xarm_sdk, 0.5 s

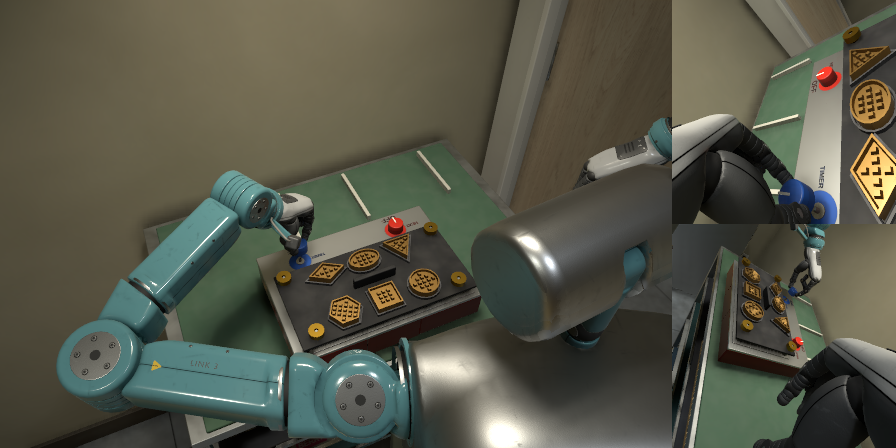R 420 -169 1047, 0 -1 -100, 25 97 -1, 24, tips 15 20 124, 15 74 125, 6 44 74. L 464 326 949, 0 0 -100, -86 51 0, 11, tips 15 -29 124, 16 -65 125, 6 -45 63. Base. Camera -178 259 1683, 68 0 -73, -4 -100 -3
right.set_servo_cartesian([420.2, -168.9, 1046.6, -179.5, 0.1, 165.2])
right.set_gripper_position(213)
right.move_thumb(15.1, 19.6, 123.9)
right.move_index(15.1, 73.5, 125.4)
right.move_middle(6.5, 43.7, 74.3)
left.set_servo_cartesian([463.9, 325.6, 948.6, 179.9, -0.2, -120.4])
left.set_gripper_position(95)
left.move_thumb(15.5, -29.3, 123.7)
left.move_index(15.7, -65.5, 125.1)
left.move_middle(6.4, -44.7, 62.8)
base.move(0.0, 0.0, 0.0)

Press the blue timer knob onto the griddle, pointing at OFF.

right.set_servo_cartesian([420.3, -169.1, 1046.5, -179.5, 0.1, 165.3])
right.set_gripper_position(211)
right.move_thumb(15.2, 19.0, 123.9)
right.move_index(14.6, 72.8, 125.8)
right.move_middle(6.4, 43.1, 73.6)
left.set_servo_cartesian([464.3, 326.3, 939.4, 180.0, 0.2, -119.3])
left.set_gripper_position(0)
left.move_thumb(21.0, -70.2, 101.8)
left.move_index(24.0, -22.7, 101.8)
left.move_middle(6.4, -44.8, 62.8)
base.move(-0.2, -0.1, 0.0)
